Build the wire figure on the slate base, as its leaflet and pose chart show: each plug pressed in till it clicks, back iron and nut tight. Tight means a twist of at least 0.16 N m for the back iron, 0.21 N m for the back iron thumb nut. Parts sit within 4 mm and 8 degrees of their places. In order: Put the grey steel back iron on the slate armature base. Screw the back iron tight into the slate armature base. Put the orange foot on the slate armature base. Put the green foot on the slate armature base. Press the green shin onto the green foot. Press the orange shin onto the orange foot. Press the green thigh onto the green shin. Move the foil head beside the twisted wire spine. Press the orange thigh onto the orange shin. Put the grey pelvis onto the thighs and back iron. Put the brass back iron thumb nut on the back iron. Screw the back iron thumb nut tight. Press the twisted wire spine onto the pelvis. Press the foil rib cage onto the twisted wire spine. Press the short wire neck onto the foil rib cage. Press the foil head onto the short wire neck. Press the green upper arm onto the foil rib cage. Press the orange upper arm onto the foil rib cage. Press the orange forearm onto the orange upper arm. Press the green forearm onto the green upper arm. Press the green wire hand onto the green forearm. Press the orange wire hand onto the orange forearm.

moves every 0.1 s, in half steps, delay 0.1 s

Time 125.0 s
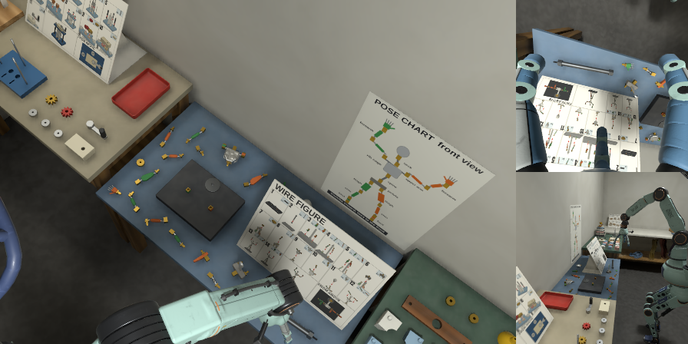C563 R533815306500600501439500579142t500418647i571541647m429541647e469702273

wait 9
R500502500500504500500t500501500i499500500m501500500
R504508502500522500500t500512500i490494500m510494500
R508516503500544502500
R509524505498564502500t500511500i491495500m509495500
R511532505498578502500t500507499i491495499m509495499
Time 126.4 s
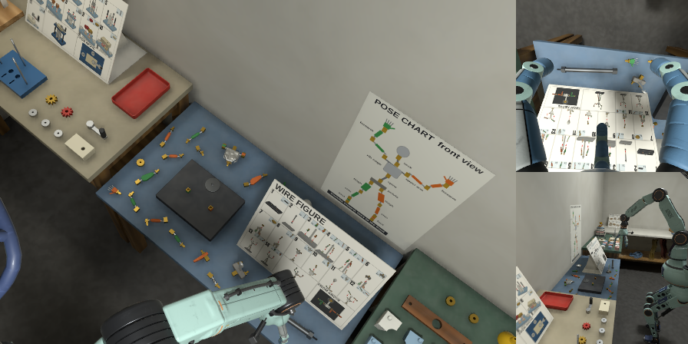C563 R534817306500600500459499591126t500429647i562535647m438535647e471703274

R513534506498586500500t500506500i491495500m509495500
R513534506498590500500t500505500i491495500m509495500
R515534508498592500500t500506500i490494500m510494500
R513536508498592500500t500507500i490494500m510494500
R513536506498592500500t500508500i490494500m510494500
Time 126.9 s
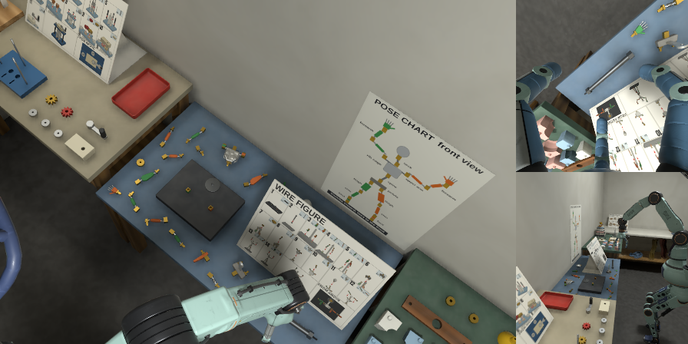C563 R538826308498600499539502592101t500438647i549528647m451528647e477709277

R513534506498590498500t500508500i490494499m510494499
R513534506498592498500t500508500i490494495m510494495
R513536506498592498500t500508500i490494491m510494491
R515536506498592500500t500508500i489494487m511494487
R513534506498592500500t500511494i490495490m510495490
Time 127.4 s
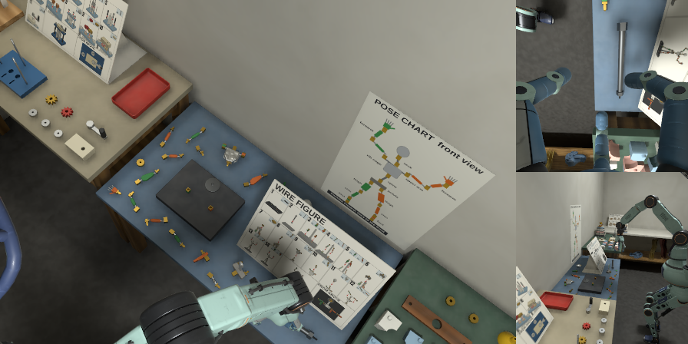C563 R541836309498600499595502531068t500450647i533519641m467519641e483716280

R513534506498592498500t500512491i491495494m509495494
R513534508498592498500t500512489i497498498m503498498
R513536508498592498500t500513490i496498499m504498499
R513536506496592498500t500510494
R513534506498592496500t500507497i498499500m502499500
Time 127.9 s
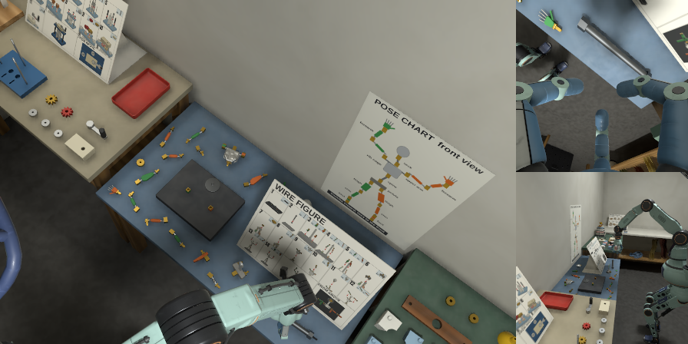C563 R546846311497600499580501440039t500471633i523514632m477514632e490725283

R513536506498592496500t500498503i497498499m503498499
R513536506498594498500t500501501i490494495m510494495
R513534508498592498500t500499499i500500501m500500501
R513534506498592496500t500505497i501500500m499500500
R511534505500588496500t500502499i505503503m495503503
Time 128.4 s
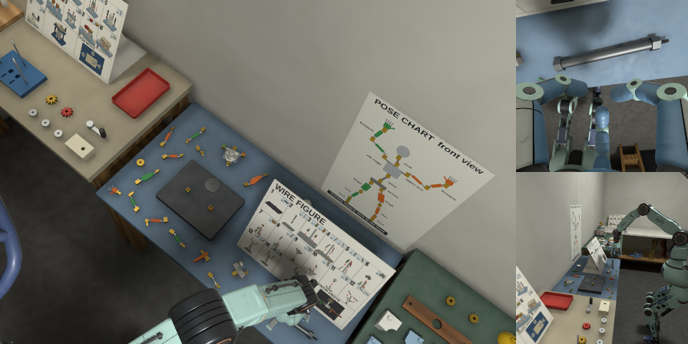C563 R549856313499600499505499400032t500473633i519511632m481511632e494733286

R511530505500580496500t500502500
R509526505500570498500i502501501m498501501
R507522505500558498500
R506518503500544498500
R504508500500524498500
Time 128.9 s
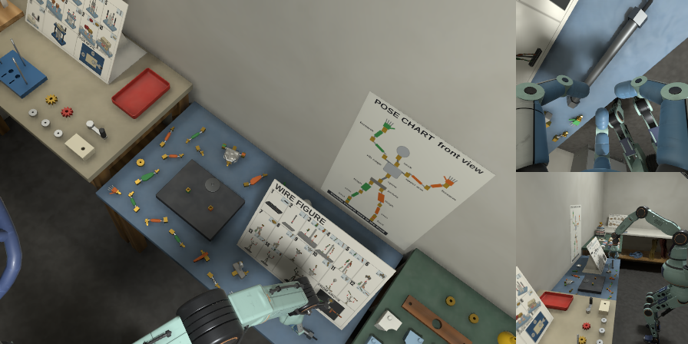C563 R552863314500600500447500415035t500475633i522513633m478513633e497739287

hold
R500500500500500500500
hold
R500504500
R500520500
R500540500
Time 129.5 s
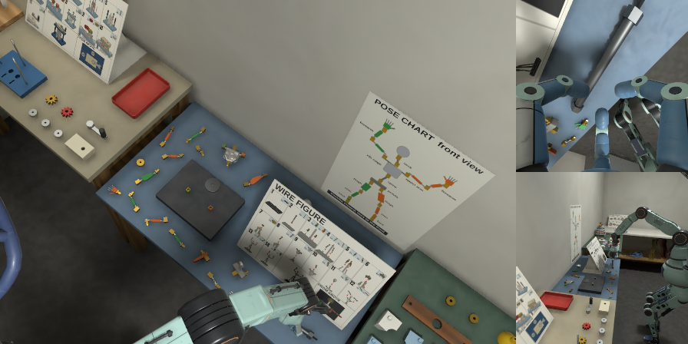C563 R552865314500600500445500417035t500475633i522513633m478513633e498740287

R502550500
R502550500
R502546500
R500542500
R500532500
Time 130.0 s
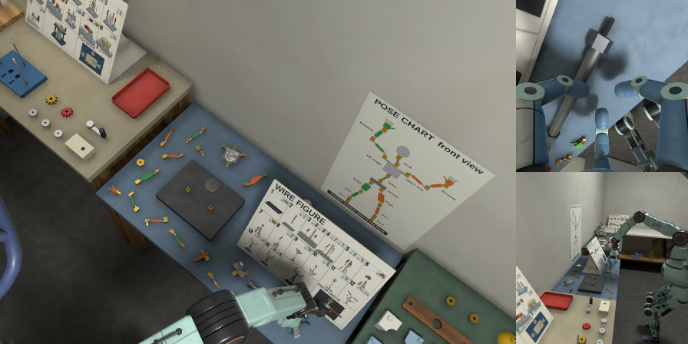C563 R552877314500600500445500417035t500475633i522513633m478513633e500748289

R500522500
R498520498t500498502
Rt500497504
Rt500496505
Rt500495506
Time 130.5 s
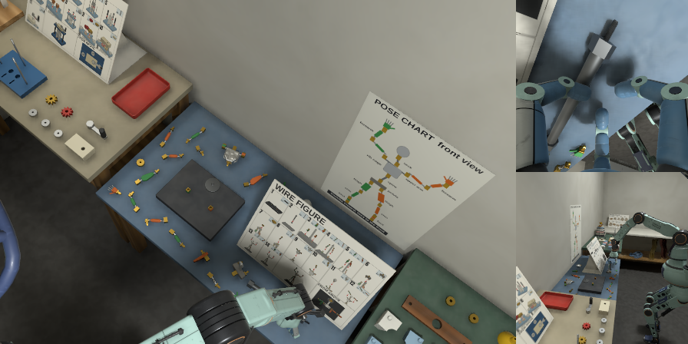C563 R553879315501600501445502417033t500477629i522513633m478513633e501751289

R496512496t500495507
R498498498t500494507
R500482502t500494507
R502468504
R500462504t500499501
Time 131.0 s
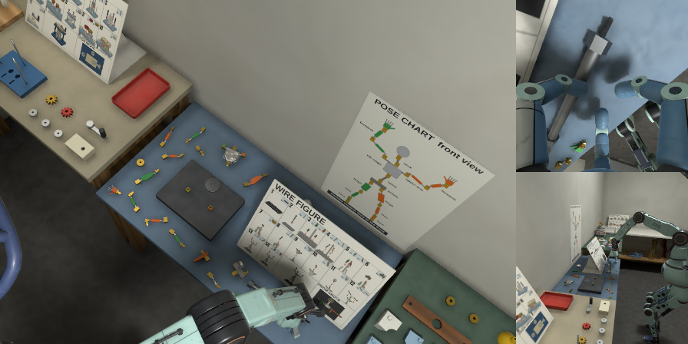C563 R553875315500600500445501417037t500471636i522513633m478513633e500748289

R493468511t500503497
R487478523
R482488532500498502500
R480494536t500501499
R482498534
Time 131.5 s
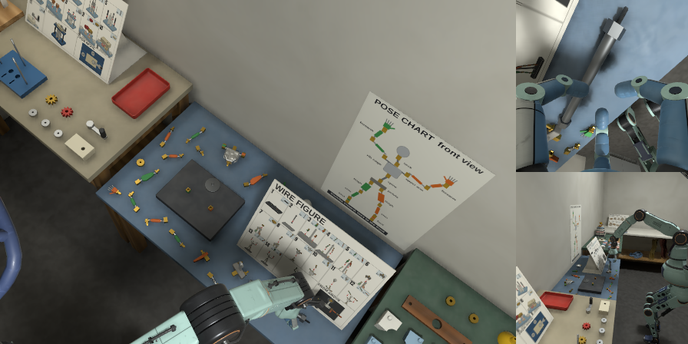C563 R549870321500600500445500416035t500474633i522513633m478513633e497744291

R485498528
R490500517
hold
hold
hold
R500516500500498500500
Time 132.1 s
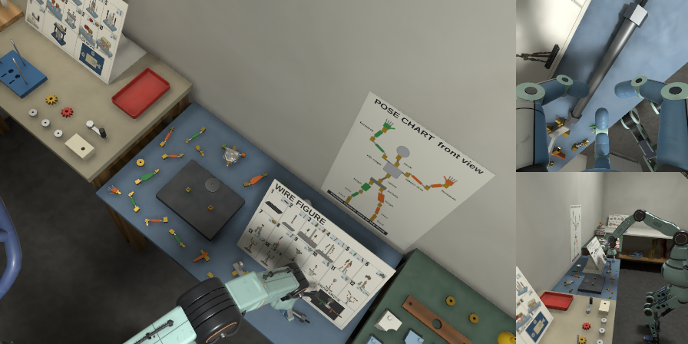C563 R547870325499600500445500416035t500475633i522513633m478513633e496744293

R500530502
R500538502500498498500
R500536502500498498500
R500534502
R500528500
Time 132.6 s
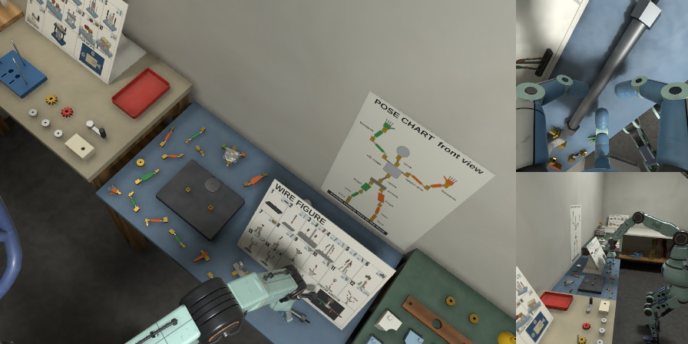C563 R547877325500600500447500415035t500475633i522513633m478513633e497750295

R500518498
R500506500
hold
hold
Rt500505500i495497500m505497500
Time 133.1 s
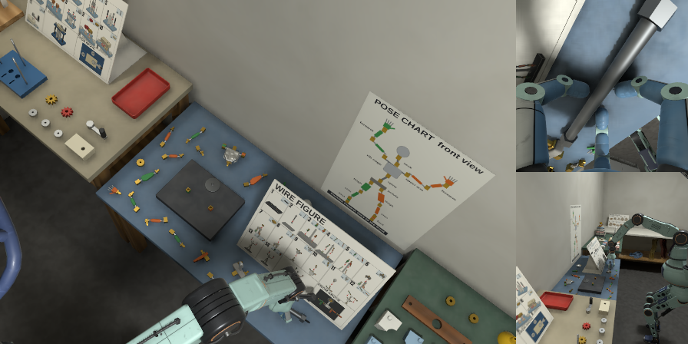C563 R547881326500600500447500415035t500475633i522513633m478513633e498753295

hold
hold
Rt500504500i495497500m505497500
Rt500499500i495497500m505497500
hold
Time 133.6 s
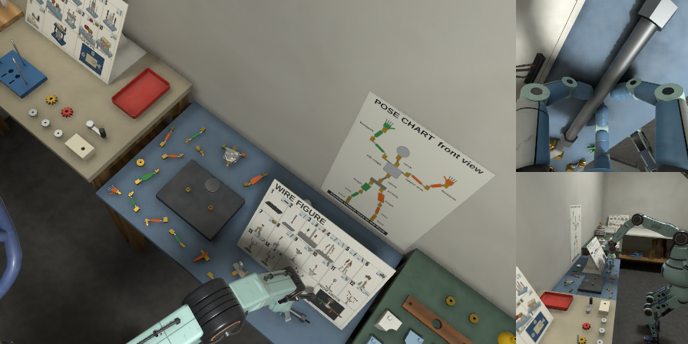C563 R547881326500600500447500415022t500480633i516509633m484509633e498753295

Rt500498499i495497499m505497499
Ri495497499m505497499
Ri495497499m505497499
Ri495497500m505497500
Ri496497500m504497500
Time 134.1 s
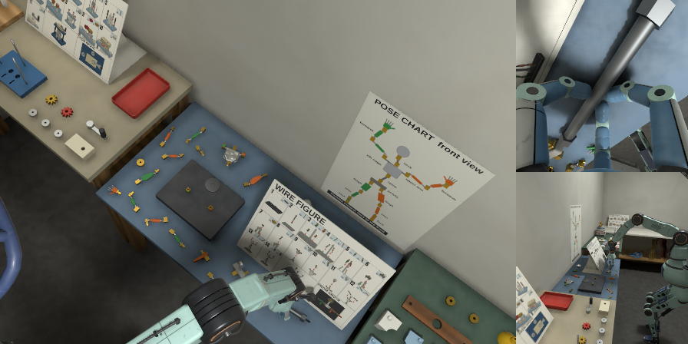C563 R547881325500600500447500415015t500477633i510506633m490506633e498753295

Ri495497500m505497500
R500500500i495496499m505497499
Rt500505498i496497496m504497496
Rt500511495i490494490m510494490
Rt500516491i485490484m515490484
Rt500516490i483490483m517489483
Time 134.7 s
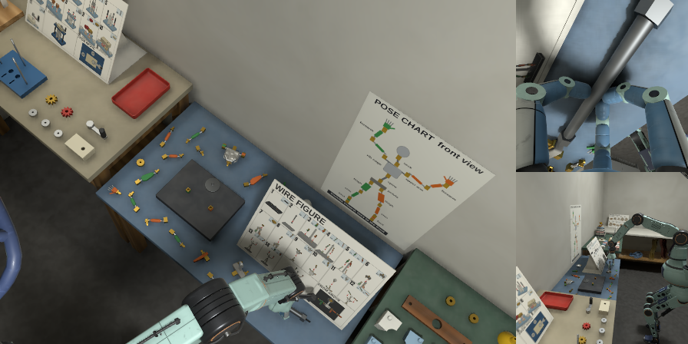C563 R547881325500600500447500415010t500478633i507505633m493505633e498753295

Rt500516491i483489485m516489485
hold
hold
Ri484489484
R500498500
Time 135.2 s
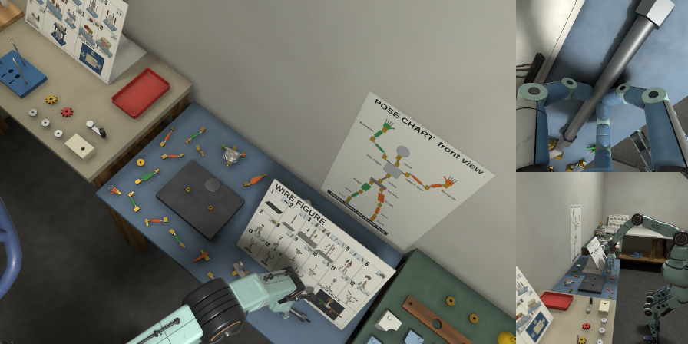C563 R547881325500600500447500415008t500480632i505505632m494505632e498753295

R500494500
R500486500
R500478500
R500470500
R500466500
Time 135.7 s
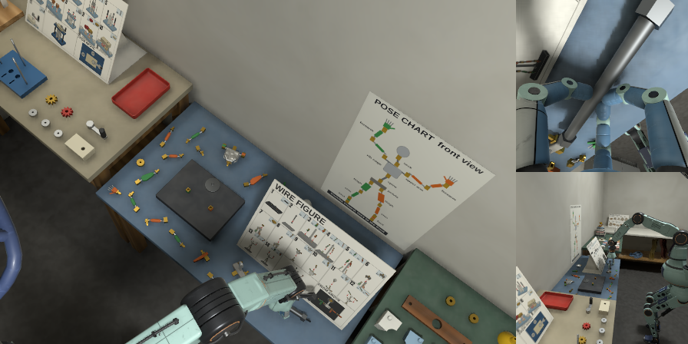C563 R547878325500600500447500415008t500480632i505505632m494505632e498751295

R500476500
hold
hold
hold
R494472499504492504500
R484444500507482509500
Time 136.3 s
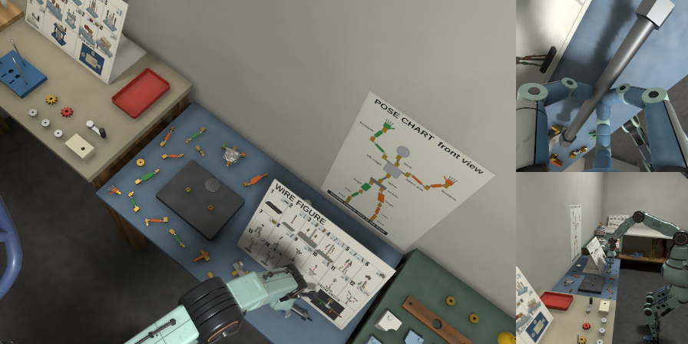C563 R547874325500600500447500415008t500480632i505505632m494505632e497747294

R474426501514470516500
R464420502522460521500
R457412503530454522500
R453410503538452522500
R453410503546452519500
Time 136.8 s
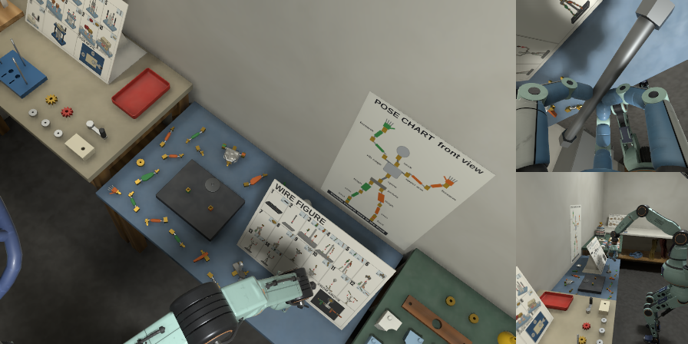C563 R539855326485598514474509404008t500480632i505505632m494505632e493733288

R455410503553452516500
R453410503557454511500
R455414503560460505500
R459422503558464501500
R466434502553472498500
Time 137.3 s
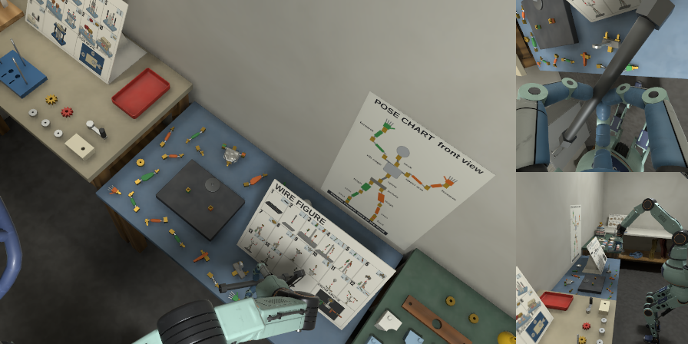C563 R526831328464581546512553416008t500480632i505505632m495505632e489721277

R472446503547480495500
R480458502537486496500
R488476501520490498500
R498492500508496499500
R500498500502500500500
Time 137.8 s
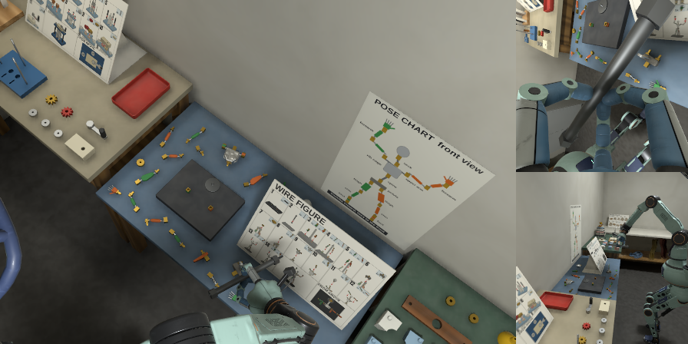C563 R519817329457563564528577443008t500480632i505505632m494505632e487716272

hold
R500500500
B501502502
B504506504
B507511507
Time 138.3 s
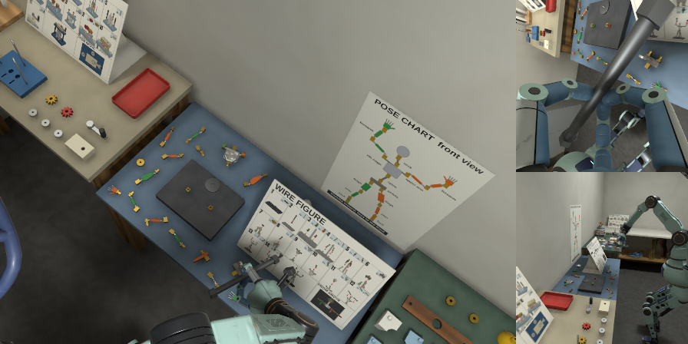C563 R518817330456562565528578444008t500480632i505505632m494505632e487716274

B509516511
B511521514
B513525516
B515528518
B517531520
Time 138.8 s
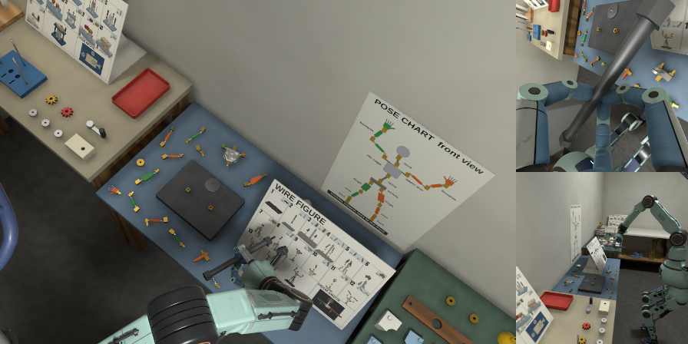C563 R513817344454562563530578445008t500480632i505505632m494505632e485716285

B518533522
B519535524
B520536525
B521537525
B521538525
